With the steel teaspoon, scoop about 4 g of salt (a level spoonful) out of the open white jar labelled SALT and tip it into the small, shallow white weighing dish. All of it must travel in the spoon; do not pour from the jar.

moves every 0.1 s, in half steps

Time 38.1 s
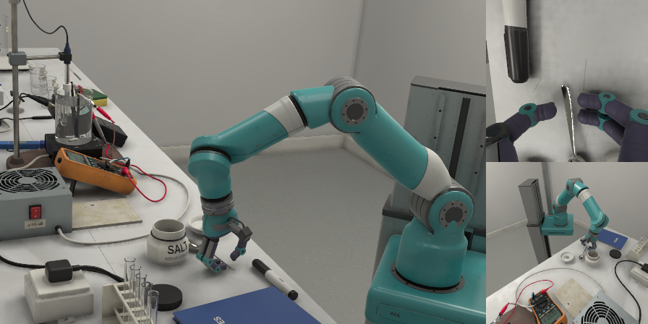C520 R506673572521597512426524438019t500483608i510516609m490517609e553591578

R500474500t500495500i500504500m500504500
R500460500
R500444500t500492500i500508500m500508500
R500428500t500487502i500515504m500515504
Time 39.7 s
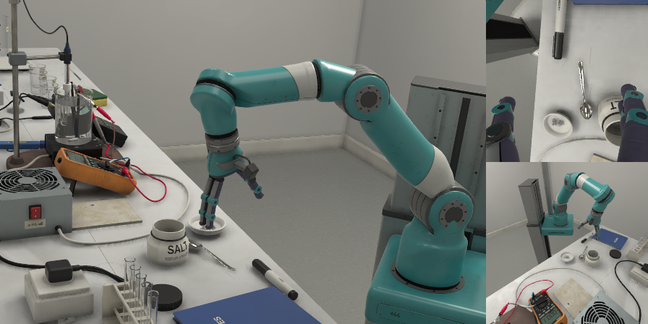C520 R506643572521597512426524438106t500436622i510563624m490563623e558586579

hold
hold
hold
hold
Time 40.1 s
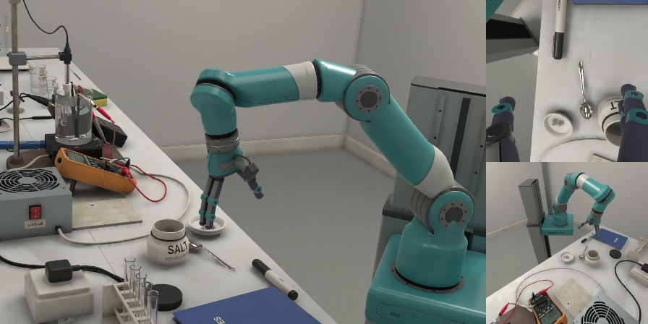C520 R506643572521597512426524438106t500436622i510563624m490563623e558586579

done
